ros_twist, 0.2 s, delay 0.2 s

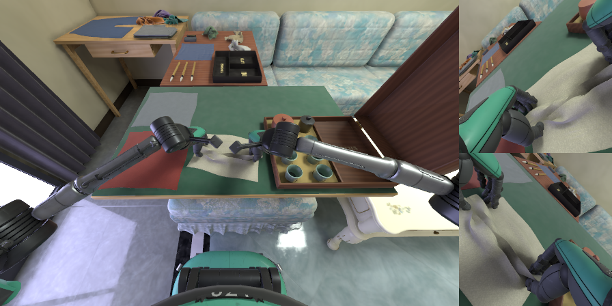R 486 -86 775, 0 -1 -100, 98 17 0, 1, tips 15 28 124, 21 44 123, 4 45 125, -13 47 122, -27 49 109. L 501 101 776, 0 -1 -100, -99 17 -1, 38, tips 15 -35 122, 21 -93 128, 4 -83 125, -13 -88 122, -28 -90 109. Base. Head 0 42. Camera 167 0 1218, 59 0 -81, 0 -100 0

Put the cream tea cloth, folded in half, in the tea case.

right_twist: {linear: {x: 0.000, y: 0.000, z: 0.000}, angular: {x: 0.00, y: 0.00, z: 0.00}}
right_gripper: {position: 0.000}
right_thumb: {thumb_x: 0.000, thumb_y: 0.000, thumb_z: 0.000}
right_index: {index_x: 0.000, index_y: 0.000, index_z: 0.000}
right_middle: {middle_x: 0.000, middle_y: 0.000, middle_z: 0.000}
right_ring: {ring_x: 0.000, ring_y: 0.000, ring_z: 0.000}
right_little: {little_x: 0.000, little_y: 0.000, little_z: 0.000}
left_twist: {linear: {x: 0.007, y: 0.004, z: -0.001}, angular: {x: 0.00, y: 0.00, z: 0.00}}
left_gripper: {position: 0.039}
left_thumb: {thumb_x: 0.000, thumb_y: 0.000, thumb_z: 0.000}
left_index: {index_x: 0.000, index_y: 0.000, index_z: 0.000}
left_middle: {middle_x: 0.000, middle_y: 0.000, middle_z: 0.000}
left_ring: {ring_x: 0.000, ring_y: 0.000, ring_z: 0.000}
left_little: {little_x: 0.000, little_y: 0.000, little_z: 0.000}
cmd_vel: {linear: {x: 0.000, y: 0.000}, angular: {z: 0.00}}
head: {pan: 0.00, tilt: 0.00}
